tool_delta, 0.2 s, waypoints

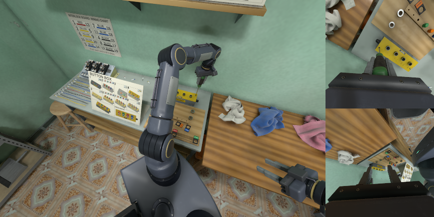R 415 524 80, -35 71 61, -86 0 -50, 45. L 265 572 621, -2 100 1, -98 -2 -18, 29. Base. Head 60 55. Camera 1557, 0 82 57, 100 0 0

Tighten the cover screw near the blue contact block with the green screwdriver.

R500500500 L500499506500500502471 B500500500
